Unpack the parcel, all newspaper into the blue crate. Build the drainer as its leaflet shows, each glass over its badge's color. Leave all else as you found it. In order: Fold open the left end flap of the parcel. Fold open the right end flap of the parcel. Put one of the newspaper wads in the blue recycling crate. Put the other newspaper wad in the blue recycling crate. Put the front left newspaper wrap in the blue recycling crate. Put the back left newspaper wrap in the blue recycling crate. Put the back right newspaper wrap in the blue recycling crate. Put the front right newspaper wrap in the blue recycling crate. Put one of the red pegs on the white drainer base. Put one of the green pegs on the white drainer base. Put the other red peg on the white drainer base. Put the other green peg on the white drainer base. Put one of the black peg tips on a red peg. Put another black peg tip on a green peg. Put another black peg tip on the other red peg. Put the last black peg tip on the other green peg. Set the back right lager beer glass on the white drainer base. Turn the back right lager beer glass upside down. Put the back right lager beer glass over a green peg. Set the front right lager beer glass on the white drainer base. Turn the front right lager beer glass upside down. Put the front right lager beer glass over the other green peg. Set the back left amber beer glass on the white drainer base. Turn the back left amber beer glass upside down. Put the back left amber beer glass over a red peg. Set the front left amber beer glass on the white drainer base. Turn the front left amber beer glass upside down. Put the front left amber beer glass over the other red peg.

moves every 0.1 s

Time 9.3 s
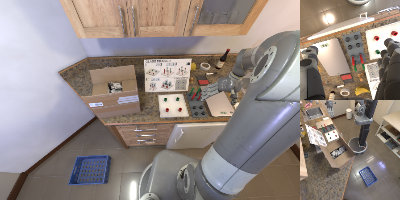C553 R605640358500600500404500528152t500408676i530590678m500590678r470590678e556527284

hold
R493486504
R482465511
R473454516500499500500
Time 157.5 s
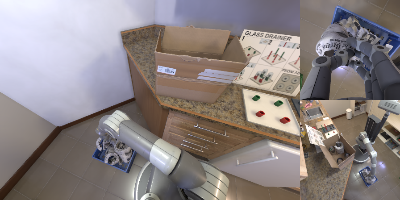C553 R403766339483598510599517501000t500496672i530500674m500516680r470500674e465617305

R499499501
hold
hold
hold
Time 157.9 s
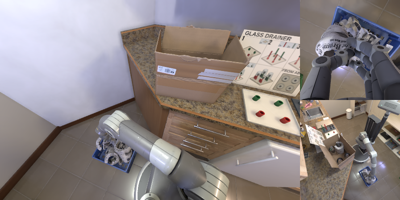C553 R403765339483598510599517502000t500496672i530500674m500516680r470500674e465617305

hold
R501501500
R501505500e500506501
R500513501e500512501
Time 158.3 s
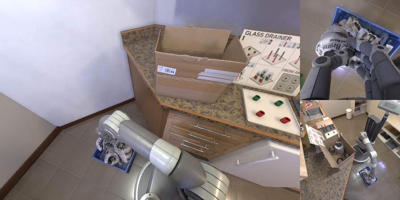C553 R403765339483598510599517502000t500496672i530500674m500516680r470500674e465617305

R500520500e500520500
R499524501e500524500
R500524500e500524500
R500521500e500521500
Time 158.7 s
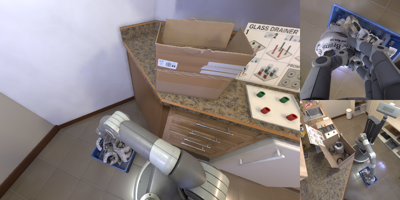C553 R403767339483598510599517502000t500496672i530500674m500516680r470500674e465619305

R500520500e500520500
R500521500e500521500
R500520500e500519500
R500514500e501515501
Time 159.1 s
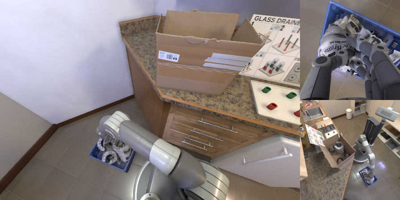C553 R403767339483598510599517502000t500497672i530500674m500516680r470500674e465618305

R500506500
hold
hold
hold
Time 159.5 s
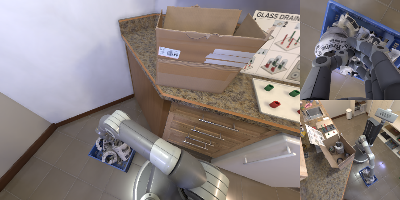C553 R403765339483598510599517502000t500497672i530500674m500516680r470500674e465617305

hold
hold
hold
hold
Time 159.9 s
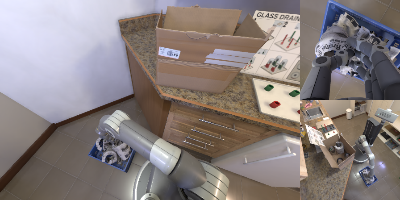C553 R403765339483598510599517502000t500497672i530500674m500516680r470500674e465617305

hold
R500517500
R500533500
R501541500
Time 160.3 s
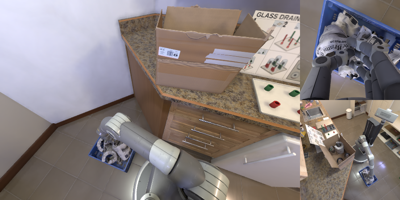C553 R403773339484598510599516501000t500497672i530500674m500516680r470500674e466625305

R499538501501499501500
R500539500
R500536500
R500522500
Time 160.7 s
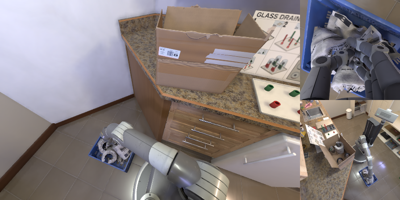C553 R403790339484598510599516502000t500496672i530500674m500516680r470500674e468644303

hold
R499499500
hold
hold
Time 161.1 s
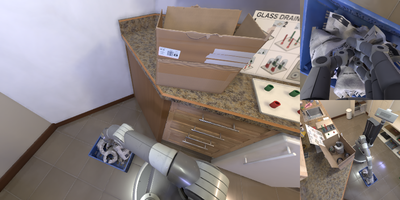C553 R403791339483598510599517502000t500496672i530500674m500516680r470500674e468646302

hold
R500500499
hold
hold
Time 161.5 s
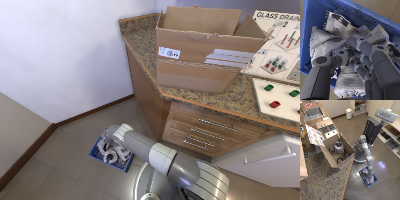C553 R403791339483598511599517502000t500496672i530500674m500516680r470500674e468646302

hold
hold
hold
Rt500510495m500483494
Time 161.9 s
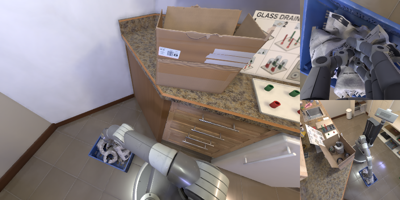C553 R403791339483598511599517502000t500496672i530500674m500516680r470500674e468646302

Rt500496501i500513504m500496498r500512504
Rt500464507i500539507m500524501r500541507
Rt500445506i500558505m500545499r500560504
Rt500442502i500547501r500548501
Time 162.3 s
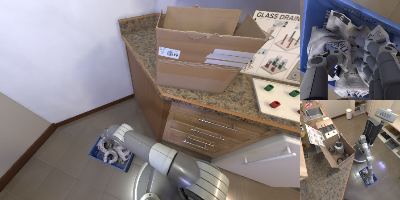C553 R403791339483598511599517502039t500472678i530532681m500534681r470533681e468646302

Rm500526498
Ri500517497m500515498r500515498
Ri500510498
Rm500505499
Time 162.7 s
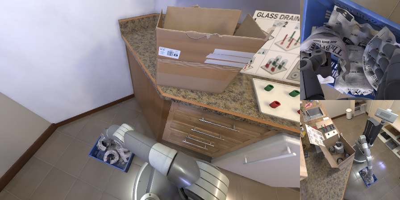C553 R403791339483598511599517502106t500434676i530563678m500564679r470563679e468646302

Rt500498500
R500500500
hold
hold
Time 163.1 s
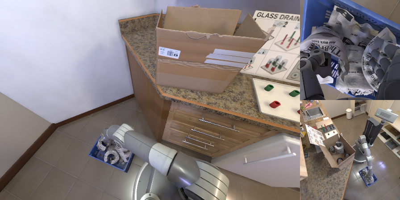C553 R403792339483598511599517502109t500433676i530565678m500565678r470565678e468646302

hold
hold
hold
hold
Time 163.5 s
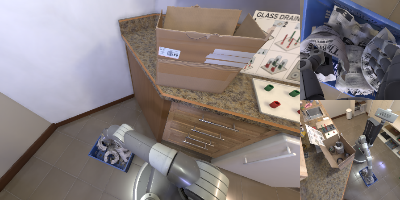C553 R403792339483598511599517502109t500432676i530566678m500565678r470565678e468646302

hold
hold
hold
hold
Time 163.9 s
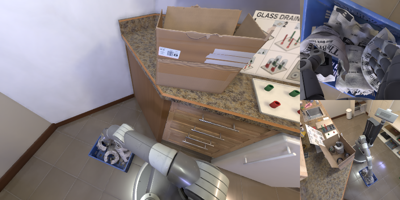C553 R403792339483598511599517502109t500432676i530566678m500565678r470565678e468646302

hold
R500497500
R500490500e500489501
R500481500e500481502
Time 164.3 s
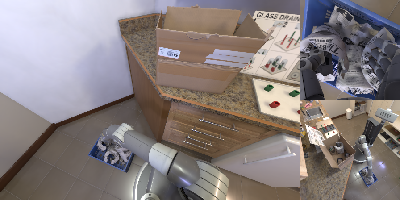C553 R403791339483598511599517502109t500432676i530566678m500565678r470565678e468645302

R500475500e499475501
R500477500e499477500
R500481500e500481500
R500483500e500483500
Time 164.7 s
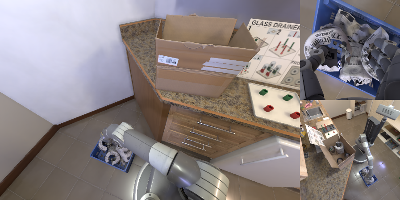C553 R403789339483598511599517502109t500432676i530566678m500565678r470565678e468643303

R500483500e500483500
R500484500e501484500
R500484500e501484500
R500484500e501485500
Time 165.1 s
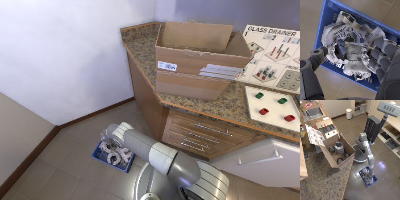C553 R403789339483598511599517502109t500432676i530566678m500565678r470565678e468643303

R500488500e502490499
Re502497499
hold
hold
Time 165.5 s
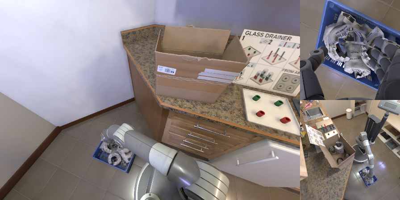C553 R403791339483598510599517502109t500432676i530566678m500565678r470565678e468646302

hold
hold
hold
R502478499501496500500t500506500i500495500m500496500r500497500
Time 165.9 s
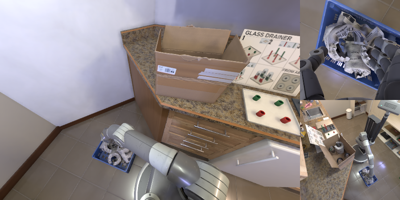C553 R403790339483598510599517503109t500433676i530565678m500565678r470565678e468645303

R503456498501492499500t500514500i500487500m500488500r500489500
R503443498501491498500t500513500m500488500r500489500
R505440497501490498500t500508500i500488500m500488500r500489500
R505435497501489498500t500504500i500488500m500488500r500489500
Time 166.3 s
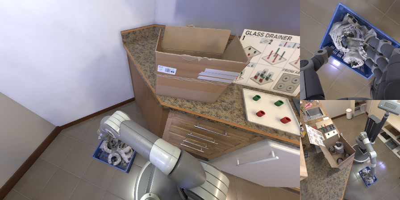C553 R405765338482598511597516518084t500444676i530552678m500552678r470554678e466618305

R506435497501489497500t500503500i500488500m500488500r500488500
R505436497501489497500t500505500i500495500m500495500r500489500e513441503
R505435497500489497500t500509500i500495500m500495500r500495500
R507435499500489497500t500501500i500499500m500499500r500500499
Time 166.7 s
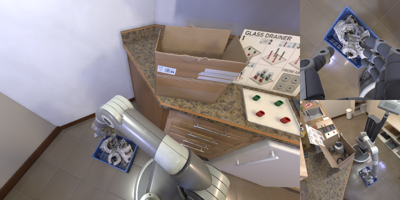C553 R407737337483598510593512535070t500450676i530543678m500543678r470543678e470592306

R507435499501489497500t500505500i500495500m500495500r500497500
R507435498501489497500i500498500m500498500r500497500
R508435499501489497500t500505500m500498500r500497500
R509436500501489498500t500505500r500499500
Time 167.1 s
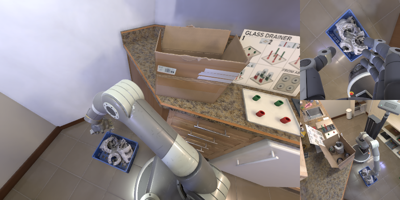C553 R411708336484598510586509550064t500453676i530540678m500541678r470541678e480569303

R509436500501488498500t500503500i500499500m500498500r500498500e532460496
R510436501501488498500t500509498i500495499m500495499r500495499e533463495
R510435502501489498500t500502500i500499500m500499500r500499500e532465491
R510435501501489498500i500501500m500501500r500502500e531468489
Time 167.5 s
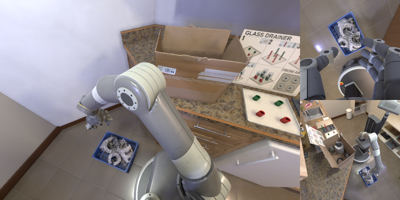C553 R415680337484598510576506565056t500459675i530538678m500538678r470538678e495552300

R510435501501489498500e530471488
R510436501501489497500m500502500r500502500e528474487
R510436501501488497500
R510436501501488498500
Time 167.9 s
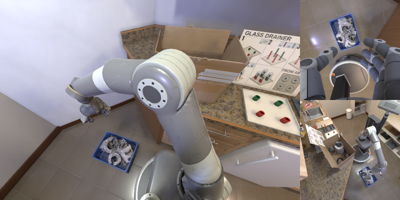C553 R419652337485598510564502577060t500457676i530540678m500540678r470540678e508540293

R510435501501489498500
R510435501501489498500
R509436501501488498500
R511436502502489498500
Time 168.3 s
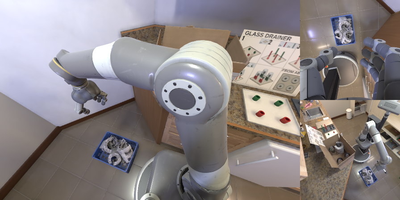C553 R424624338485598510549498587060t500457676i530540678m500540678r470540678e517532286

R511436502501489498500
R513437503501488498500
R516440505501488498500
R520442507502489498500
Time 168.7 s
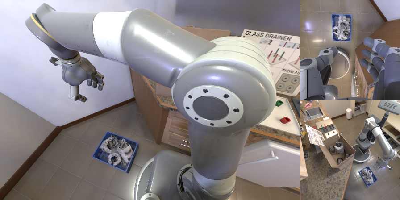C553 R430597339485598511533495594060t500457676i530540678m500540678r470540678e524528280

R523445509502489498500
R527448511503489498500
R531451514506489498500
R535453516508489498500
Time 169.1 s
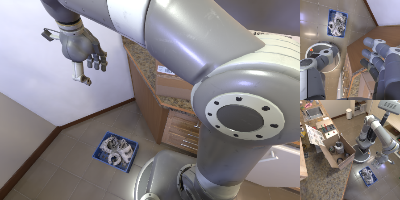C553 R442574345485598516517487598060t500457676i530540678m500540678r470540678e529526275

R539456518509490498500
R543460520509490498500
R546462522509490497500
R548464522508490497500
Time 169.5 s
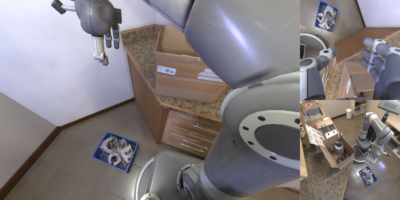C553 R462556354484595527501473596060t500457676i530540678m500540678r470540678e536523268

R549467522508490498500
R550471520509490498500
R551475517509490498500
R553480515507490497500
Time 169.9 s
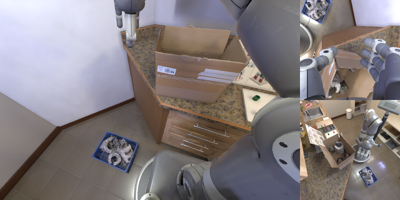C553 R484544363481591536485461591060t500457676i530540678m500540678r470540678e541522261

R555485514504490495500
R556490513501490494500
R557494511499490492500
R558498508498490491500
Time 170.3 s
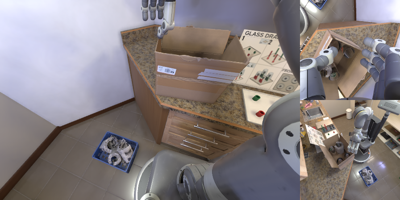C553 R509540368484593535466462586060t500457676i530540678m500540678r470540678e544521259

R560503506497490490500
R562508504497490490500
R562510504497490490500
R563510502496491490500
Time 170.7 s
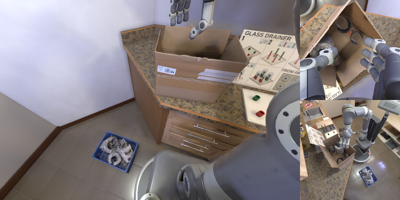C553 R537543370493595529448471581060t500457676i530540678m500540678r470540678e546522261

R562511503496491490500
R561512503497490490500
R557514502497490490500
R547521503493492495500
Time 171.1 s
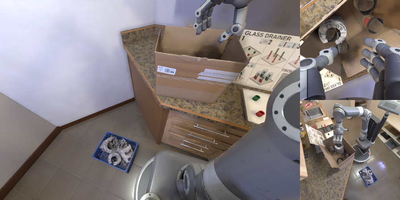C553 R563549371501597523434483573060t500457676i530540678m500540678r470540678e548522265

R534531504485495503500
R520541505478497509500
R509550505474498512500
R502541503478499510500
